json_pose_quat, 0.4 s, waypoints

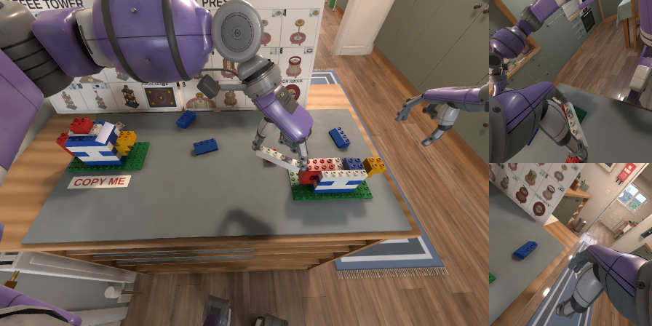R 604 -303 94, 0 0 -100, 90 43 0, 73, tips 15 3 124, 24 91 125, 6 91 125, -10 40 66. L 403 12 126, -1 1 -100, 24 97 0, 63, tips 15 6 125, 15 -99 125, 6 -44 63, -10 -43 55. Base. Head 15 55. Camera 159 19 434, 55 15 -82, 26 -96 0
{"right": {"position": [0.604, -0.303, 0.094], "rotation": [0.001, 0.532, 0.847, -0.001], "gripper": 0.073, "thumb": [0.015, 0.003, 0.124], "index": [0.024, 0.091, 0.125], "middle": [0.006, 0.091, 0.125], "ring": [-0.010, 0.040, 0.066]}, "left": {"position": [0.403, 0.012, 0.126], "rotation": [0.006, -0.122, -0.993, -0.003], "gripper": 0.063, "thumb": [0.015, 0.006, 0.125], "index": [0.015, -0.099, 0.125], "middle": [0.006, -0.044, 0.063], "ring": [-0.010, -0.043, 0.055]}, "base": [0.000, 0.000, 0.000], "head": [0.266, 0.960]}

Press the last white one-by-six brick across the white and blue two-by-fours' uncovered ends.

{"right": {"position": [0.604, -0.303, 0.095], "index": [0.024, 0.090, 0.125], "middle": [0.006, 0.090, 0.125], "ring": [-0.010, 0.040, 0.065]}, "left": {"position": [0.454, -0.085, 0.131], "rotation": [0.002, 0.083, -0.997, 0.000], "gripper": 0.048, "thumb": [0.016, -0.025, 0.126], "index": [0.016, -0.067, 0.127], "middle": [0.007, -0.045, 0.063]}}
